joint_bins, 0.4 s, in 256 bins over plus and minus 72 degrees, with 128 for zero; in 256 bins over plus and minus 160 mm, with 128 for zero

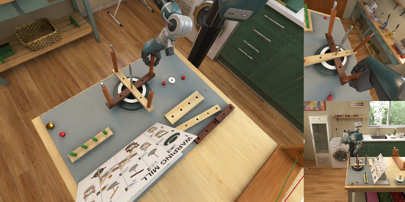R joints 126 73 -126 110 75 -103 127, 451 -406 164, 3 14 -99, -8 -99 -14, 15, tips 17 33 125, 21 62 126, 4 62 126, -13 73 122, -28 75 109. Torso joints 719. Base. Camera 909 -408 726, -42 3 -91, -10 99 9

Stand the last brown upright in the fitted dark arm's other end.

128 128 128 128 128 128 128 0 126 130 127 128 127 127 128 120 125 128 128 128 128 128 128 128 128 128 128
